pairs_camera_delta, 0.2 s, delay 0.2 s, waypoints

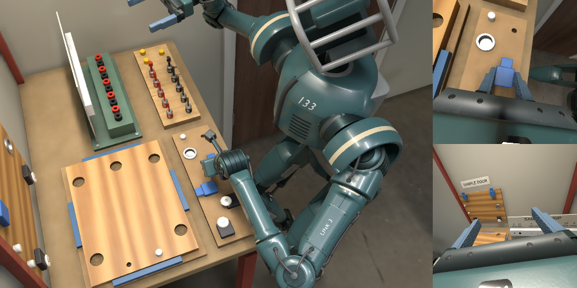R -189 -335 1122, -84 48 -27, -55 -69 47, 110. L -3 55 1281, -21 3 98, 93 -29 21, 39. Base. Camera 1079, 0 -60 -80

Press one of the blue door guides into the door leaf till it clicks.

L: position x=-2 y=-18 z=-26 rotation rx=+0.0 ry=+0.3 rz=-0.4 grip=-9 | base forward=+0 left=+0 turn_left=+0.0
